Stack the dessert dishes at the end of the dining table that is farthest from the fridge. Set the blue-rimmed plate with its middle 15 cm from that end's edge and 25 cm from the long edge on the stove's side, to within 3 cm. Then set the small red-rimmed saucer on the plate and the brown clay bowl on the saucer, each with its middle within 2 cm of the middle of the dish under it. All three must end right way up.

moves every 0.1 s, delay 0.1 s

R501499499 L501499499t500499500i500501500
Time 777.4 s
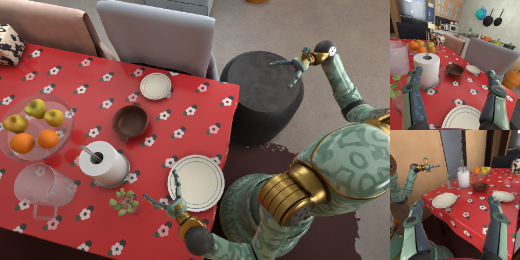C567 R568673368413506452453509588083t500451596i500549597e642707353 L477673281440507580578484560083t500550596i500451597e547713235

L502502498498501502500t500490500i500512500
L504506497495503504500t500488500
L505510495492505506500t500489500i500511500
L507512494489506509500t500492499i500510499
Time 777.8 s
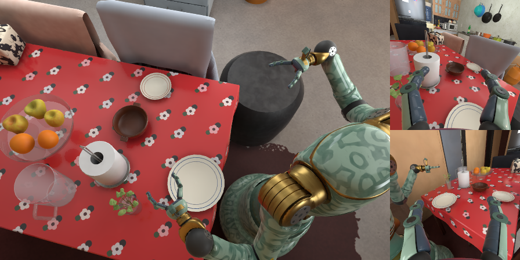C567 R568673367413506452452509588083t500451596i500549597e642707353 L478675281442509581581491558068t500540597i500461597e548713234

L508514493488507510500t500493500i500511500
L508515493488508510500i500511500
L507515493488508511500t500495500i500512500
L507514494488508511500t500494500i500512500
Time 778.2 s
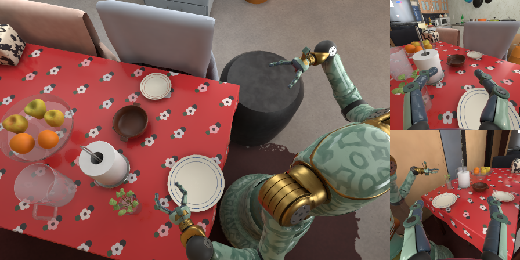C567 R568673367413506452452509587083t500451596i500549597e642707353 L482682278450517585587517547046t500531597i500474597e554711232

L508514494489509511500t500493500i500507500
L508515493489509511500t500492500i500505500
L508515493489509511500t500492500i500504500
L507515493490509512500t500496499i500509498
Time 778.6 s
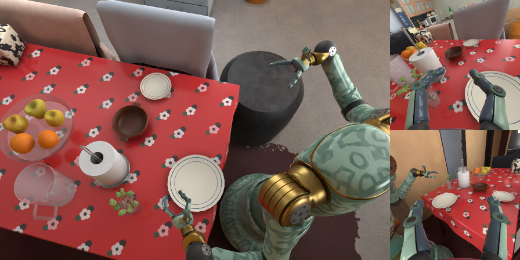C567 R568673367413506452452509587083t500451596i500549597e642707353 L485689275459524588587538531030t500523597i500482597e557710230

L507515494490510512500t500485495i500524489
L508514494490510512500t500494499i500507498
L508514494490510512500t500484495i500516492
L507514493491510512500t500504502i500487505
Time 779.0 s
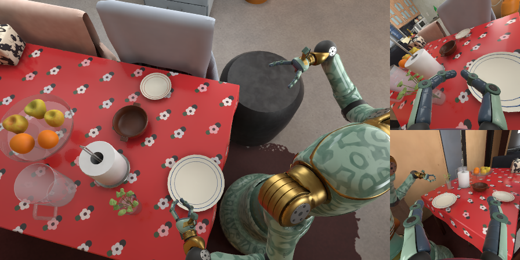C567 R568673367413506452452509588083t500451596i500549597e642707353 L489696273467531589582557510004t500512594i500496592e559710230

L507514494491510512500t500505502
L507514494491511511500
L507514494492511511500
L507514494492511512500
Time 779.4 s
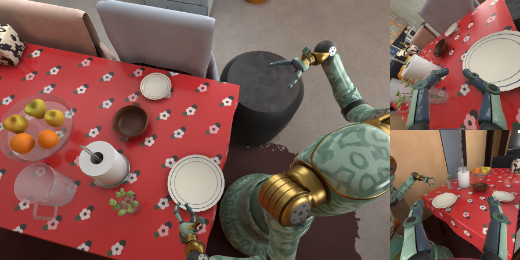C567 R568673367413506452452509588083t500451596i500549597e642707353 L491702271475537589572569492019t500516596i500486596e560709229

L507514494492511512500
L507514494493511512500
L507514494493511512500
L507513494493512512500
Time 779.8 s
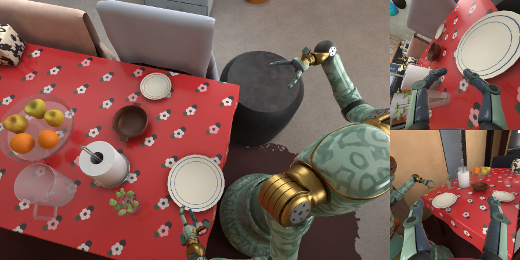C567 R568673367413506452452509588083t500451596i500549597e642707353 L495709268483544588553580470021t500517596i500484596e562708228

L507513494494512512500
L507514494494512512500
L508514494494512512500
L507514494494512511500
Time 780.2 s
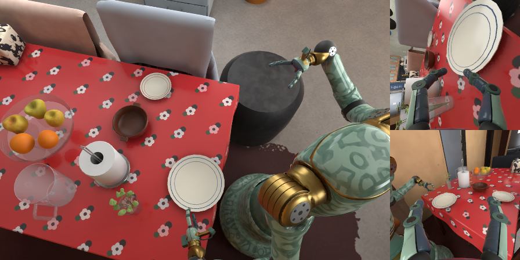C567 R568673367413506452452509588083t500451596i500549597e642707353 L498715266490550586531584455021t500517596i500484596e563708228

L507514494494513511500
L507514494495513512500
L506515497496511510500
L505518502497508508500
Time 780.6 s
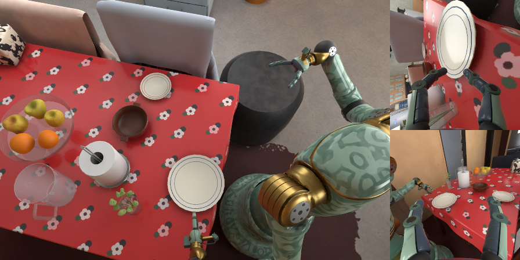C567 R568673367413506452452509588083t500451596i500549597e642707353 L501722264497556583507583444021t500517596i500484596e564707227

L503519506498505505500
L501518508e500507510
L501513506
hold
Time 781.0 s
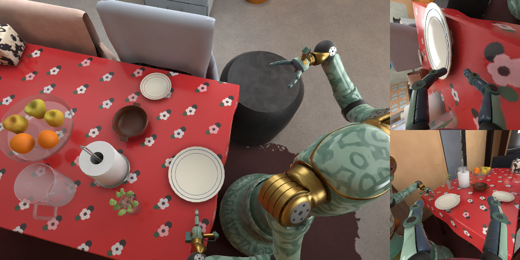C567 R568673368413506452452509588083t500451596i500549597e642707353 L501729267499557582501582443021t500517596i500484596e565709230

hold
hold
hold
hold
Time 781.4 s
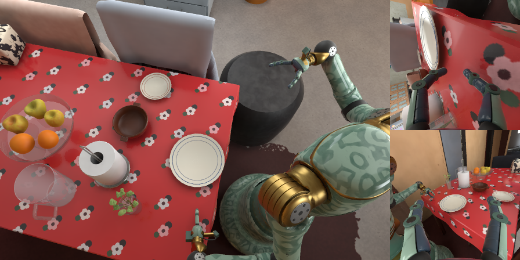C567 R568673368413506452452509588083t500451596i500549597e642707353 L501730267498557582501582443021t500517596i500484596e565710231

L500499499
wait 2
L496494506500505500500
L490490515500510500500
L485488522500514500500
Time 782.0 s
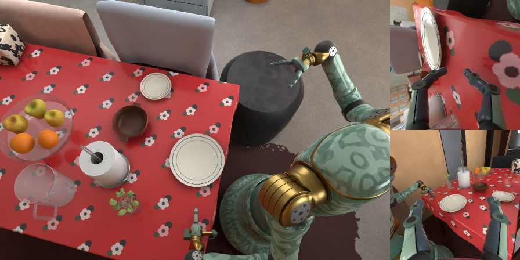C567 R568673367413506452452509588083t500450596i500549597e642707353 L500728269503557582498582443021t500517596i500484596e563710230

L483487527500516500500
L482489528500517500500
L483494528500517500500
L488502525501514500500
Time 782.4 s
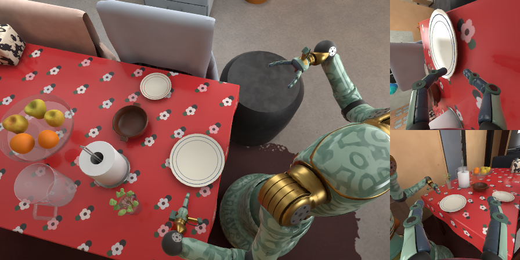C567 R568673367413506452452509588083t500450596i500549597e642707353 L492724283525558578483582445021t500517596i500484596e541710232

L494510521501510500500
L499514516500505501500
L502514511
L503508505
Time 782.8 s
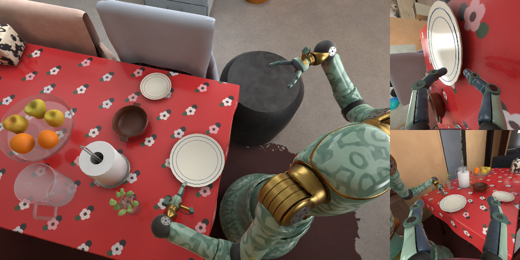C567 R568673367413506452452509588083t500450596i500549597e642707353 L490728290532557575477582447021t500517596i500484596e535710235

hold
L501500499
hold
L501500500
L503504506
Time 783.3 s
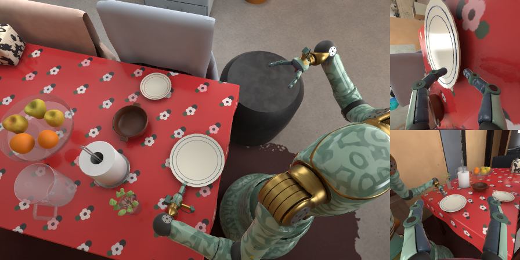C567 R568673367413506452452509588083t500450596i500549597e642707353 L491730291532557575477582447021t500517596i500484596e536711236

L506507512
L508506516
L508504517
L507501515
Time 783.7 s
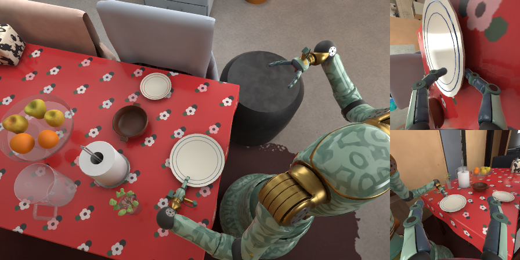C567 R568673367413506452452509588083t500450596i500549597e642707353 L493733297532557575477582447021t500517596i500484596e537713239

L506500512
L504500507
hold
hold
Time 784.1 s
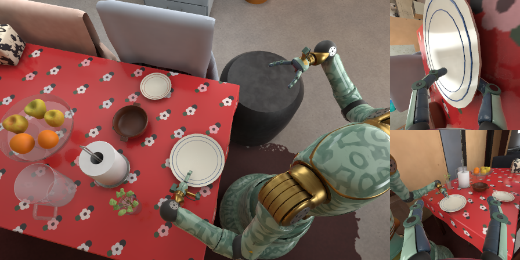C567 R568673367413506452452509588083t500450596i500549597e642707353 L495733301532557575477582447022t500517596i500484596e537714240

L501500499t500501500i500504500
L500501498
L500502498t500501500i500504500
L500502498i500504500
L500502497t500502501i500504500
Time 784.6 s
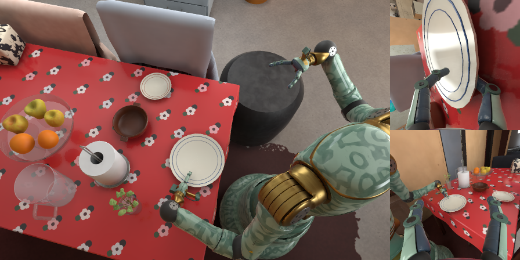C567 R568673367413506452452509588083t500450596i500549597e642707353 L495734300532557575477582447015t500515595i500488597e537714240

L500502497i500504500
Li500505500
Li500505500
Li500505500
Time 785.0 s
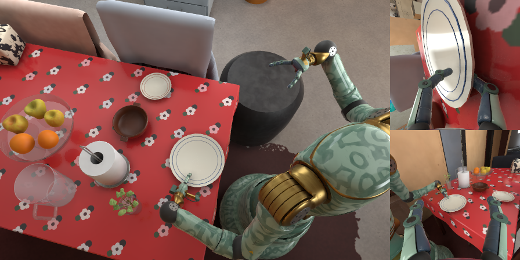C567 R568673368413506452452509588083t500450596i500549597e642707353 L494734300532557575477582447009t500513595i500492597e538714240

Li500505500
Lt500499500i500505498
L500500499501500499500t500488495i500518488
L501494501503500498500t500477488i500529474
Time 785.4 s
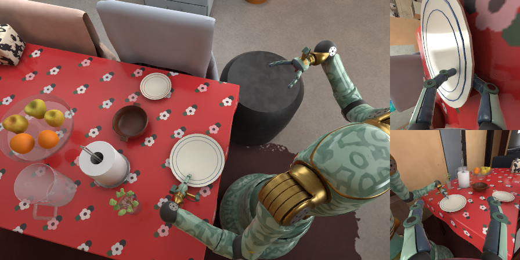C567 R568673367413506452452509588083t500450596i500549597e642707353 L494734300532557576477582448001t500511595i500500595e537714240

L502486503506500497500t500473480i500531463
L503479505509500496500t500473480i500529467e501504507
L504475507511500496500
L504472508511500496500
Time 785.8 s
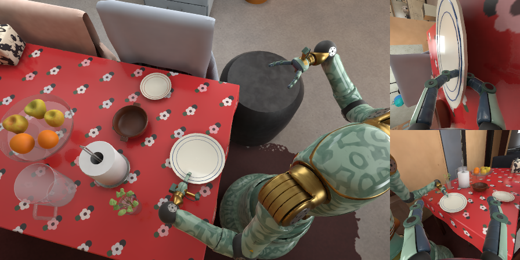C567 R568673367413506452452509588083t500450596i500549597e642707353 L495726302535546582482589458000t500508594i500501594e538715242

L504470509510500495500t500475482i500530466
L505468510510500496500t500477483i500531463
L506467510509500497500t500478485i500532461
L505471508507500497500i500532459
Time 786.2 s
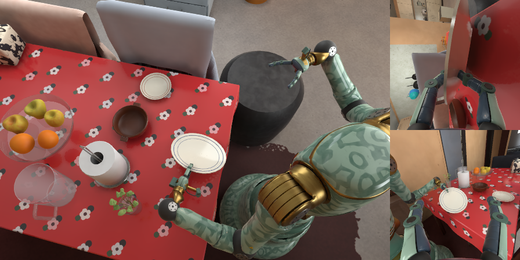C567 R568673368413506452452509588083t500450596i500549597e642707353 L497713307537532587487595471000t500506593i500499596e537716245

L504478506506500497500t500479486i500533458
L502487503
L501495501
Li500533457
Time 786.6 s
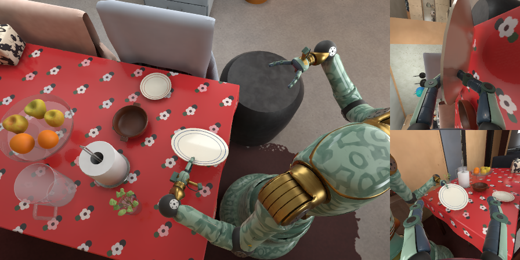C567 R568673367413506452452509588083t500450596i500549597e642707353 L498707309538526589490596476000t500506593i500499596e536716246

hold
hold
hold
L500496511501498500500
L500494524501495500500t500480487i500533456
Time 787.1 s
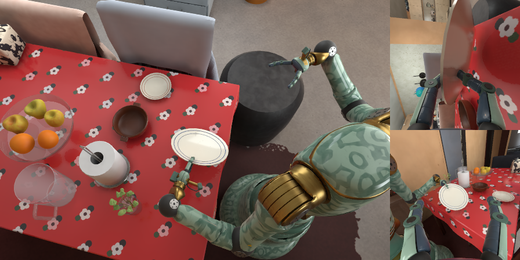C567 R568673367413506452452509588083t500450596i500549597e642707353 L498707309538526589490596476000t500506593i500499596e536717247

L500493535501492500500
L500493542501491500500e499507527
L500496543501491500500e500506530
L500501540500492500500i500533455
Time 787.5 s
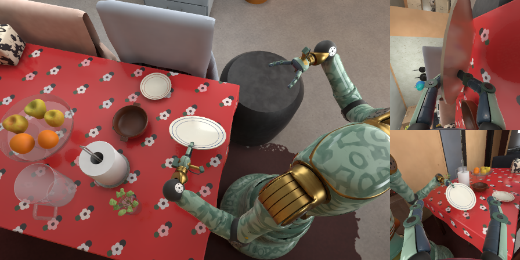C567 R568673367413506452452509588083t500450596i500549597e642707353 L497705324529526592492597475000t500506593i500499596e535719254

L500507529499493500500
L500514516498495500500
L499520503497498501500
L499523494496499501500
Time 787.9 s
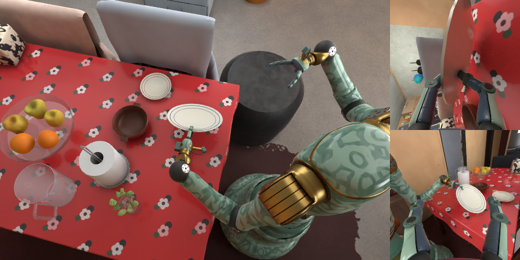C567 R568673368413506452452509588083t500450596i500549597e642707353 L497709337519529594495596472000t500506593i500499596e537720262

L499524490495500501500t500480488i500532454
L499524490495500501500
L498524491493500501500
L499522491492500502500
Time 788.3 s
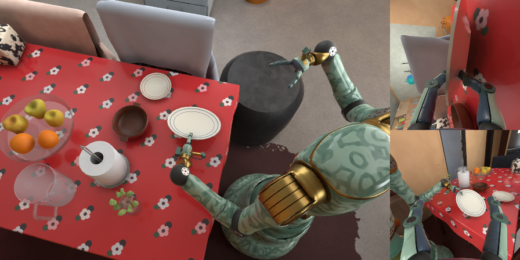C567 R568673367413506452452509588083t500450596i500549597e642707353 L496720334518537591493593464000t500507594i500500595e538720258

L499520492492500502500t500478485i500531456
L499518494491500502500e499500499
L500515495492500502500t500476484i500530459
L500513496493500501500
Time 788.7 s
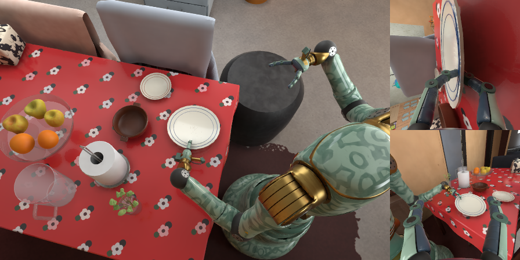C567 R568673368413506452452509588083t500450596i500549597e642707353 L495730331517549586490587452000t500509595i500502594e538720256

L500511497494500501500
L500508497496500501500t500475482i500530461
hold
L500500498499500500500
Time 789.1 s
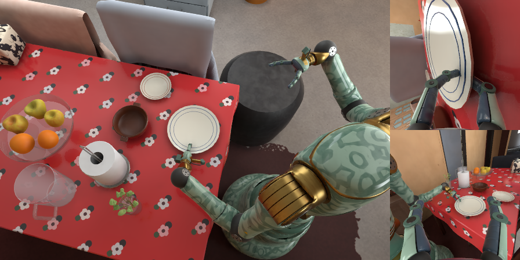C567 R568673368413506452452509588083t500450596i500549597e642707353 L495734330516555582489584446000t500510595i500502594e538719256

L500500499
hold
Lt500479487i500526473
Lt500492497i500511493
L501500500t500501500i500499500
L501499500t500503500i500497500
L501498501t500505500i500495500
L501497501t500509500i500484501
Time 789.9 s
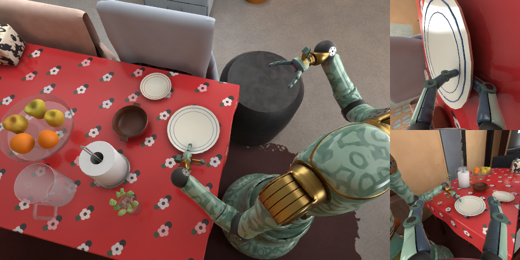C567 R568673368413506452452509587083t500450596i500549597e642707353 L495734330516556582489583445002t500512596i500500594e538719256

L500497499t500510500i500485502
L499498494t500510500i500488502
L498498489t500510501
L498496484t500509501
